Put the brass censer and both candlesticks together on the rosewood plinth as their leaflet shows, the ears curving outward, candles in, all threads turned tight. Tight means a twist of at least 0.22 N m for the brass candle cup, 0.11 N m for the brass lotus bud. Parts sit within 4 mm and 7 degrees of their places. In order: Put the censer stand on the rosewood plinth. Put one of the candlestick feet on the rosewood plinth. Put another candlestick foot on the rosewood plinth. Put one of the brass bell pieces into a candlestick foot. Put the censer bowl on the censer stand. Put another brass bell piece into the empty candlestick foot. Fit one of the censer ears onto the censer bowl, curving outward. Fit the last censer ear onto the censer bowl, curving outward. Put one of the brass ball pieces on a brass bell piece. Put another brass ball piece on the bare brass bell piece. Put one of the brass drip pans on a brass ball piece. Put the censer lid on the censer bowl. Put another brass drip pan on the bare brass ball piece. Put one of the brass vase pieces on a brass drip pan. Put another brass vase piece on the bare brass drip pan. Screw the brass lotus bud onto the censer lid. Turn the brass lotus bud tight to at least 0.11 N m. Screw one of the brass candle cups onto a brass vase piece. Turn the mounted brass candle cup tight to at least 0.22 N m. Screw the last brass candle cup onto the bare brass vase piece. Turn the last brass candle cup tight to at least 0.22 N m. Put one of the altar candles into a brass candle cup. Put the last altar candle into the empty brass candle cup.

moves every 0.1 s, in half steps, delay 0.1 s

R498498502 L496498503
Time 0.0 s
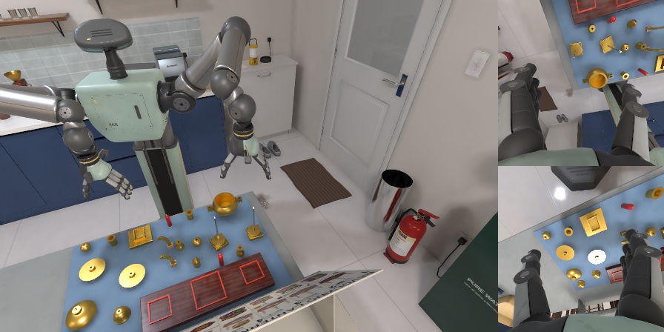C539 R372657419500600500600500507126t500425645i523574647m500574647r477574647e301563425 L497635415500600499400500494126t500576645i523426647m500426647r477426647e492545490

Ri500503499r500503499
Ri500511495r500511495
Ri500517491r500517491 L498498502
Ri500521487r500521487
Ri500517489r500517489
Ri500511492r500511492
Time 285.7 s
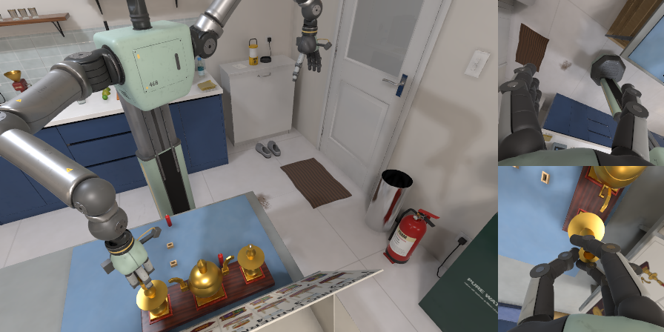C539 R424665344500600500573500432024t500491642i523494643m500533647r477497644e363568377 L562593528500600500432500427126t500576645i523426647m500426647r477426647e506504580

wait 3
Ri500505502m500463486r500501500
hold
R498492502
Ri500506503r500501501
hold
hold
R501492504498522500500
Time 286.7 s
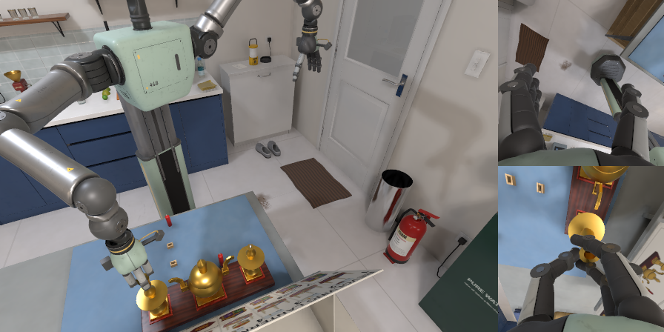C539 R425665344501600500564500423024t500491642i523494643m500533647r477496644e363568377 L562593528500600500432500427126t500576645i523426647m500426647r477426647e506504580

R503492505498542500500
R503492505500544500500
R503492504500538500500
R501492504500522500500i500508504m500462485
Rt500521487i500505503
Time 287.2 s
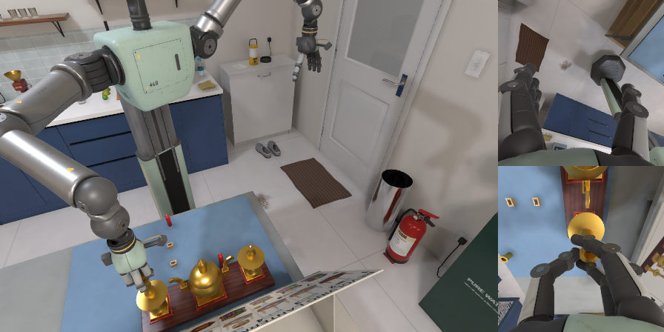C539 R426665344501600500539500408025t500492642i523495644m500534647r477497644e363569377 L562593528500600500432500427126t500576645i523426647m500426647r477426647e506504580

hold
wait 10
Rt500511495i500503501m500480495
Rt500501500i500501500m500499500
Rt500499500m500501500r500501500
hold
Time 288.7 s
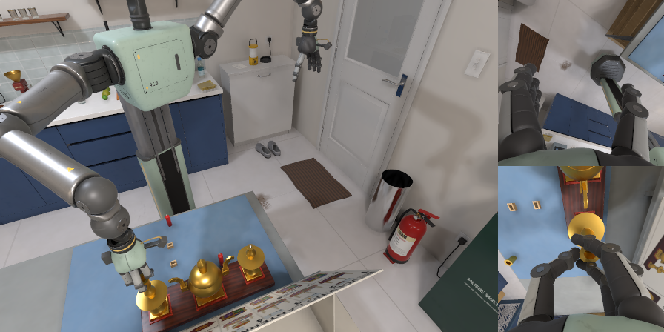C539 R425665345501600500538500407028t500490643i523496645m500536647r477497644e363569377 L562593528500600500432500427126t500576645i523426647m500426647r477426647e506504580

Rt500500499i500502500r500502500
Rt500500499i500502500m500500499r500503500
Rt500496500i500506501m500504500r500507501
R498498500500498500500t500489501i500515502m500508500r500515502
Rt500482502i500523502m500510500r500524502
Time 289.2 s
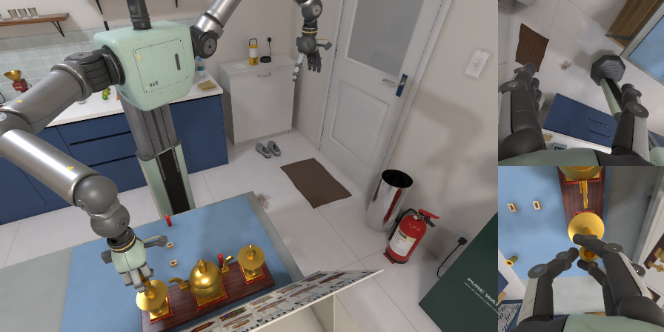C539 R425664345501600500538500407037t500485643i523500645m500540647r477502644e363569377 L562593528500600500432500427126t500576645i523426647m500426647r477426647e506504579

R498496502t500483501i500530500m500510499r500532501
R500482502t500485501i500536499m500511499r500537499e509484496
R500468502500498500500t500487501i500532499m500510499r500536498e505470497
R498462509500486500500t500489500i500534497m500508499r500533496e500464500
R488470523500470500500t500493500i500514500m500504500r500514500e488470502
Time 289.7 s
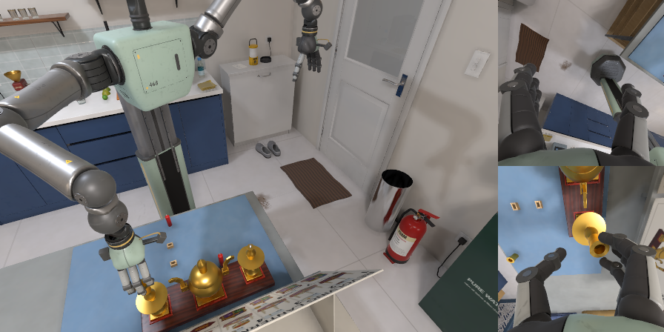C539 R426660345501600500539500408074t500466645i523539645m500558646r477543644e363566377 L562593528500600500432500427126t500576645i523426647m500426647r477426647e506504579

R483480536500444500500i500498502m500499501r500494503e482478504
R476490550500424500500i500489503m500495501r500486504e475488505
R475494556500414500500
R475496556500410500500i500494501m500496500r500493501
R477496554500410500500m500496500
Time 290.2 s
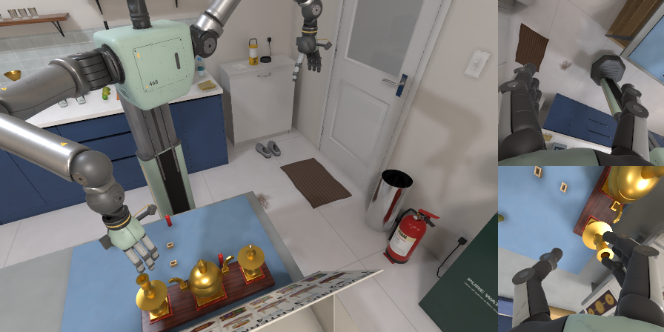C539 R421656356501600500586499449078t500461645i523540646m500557647r477540646e355560378 L562593528500600500432500427126t500576645i523426647m500426647r477426647e507503580

R477494556502410502500m500496500
R475496558500410502500e477492507
R475498556500410500500m500497500
R477506556502410500500m500497500
R477524554502414500500m500497500
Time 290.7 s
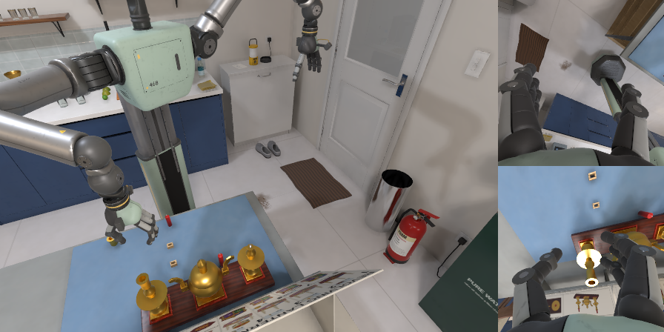C539 R414656372500600500592500539074t500460645i523538646m500552647r477539646e345560381 L562593528500600500432500427126t500576645i523426647m500426647r477426647e506504579

R480556541500434500500m500497500
R487582527500456500500m500497500
R495596513500478500500m500496500
R497596505
R498580500m500496500
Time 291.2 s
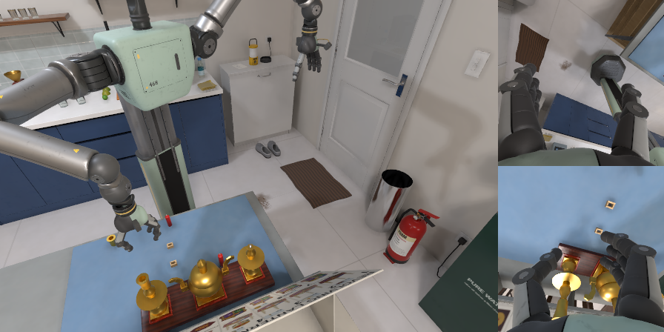C539 R411678379500600500572500569069t500460645i523538646m500547647r477539646e348567380 L562593528500600500432500427126t500576645i523426647m500426647r477426647e507504579

R498560500
R498530502m500497500
Rm500497500
Rm500497500
Rm500496500
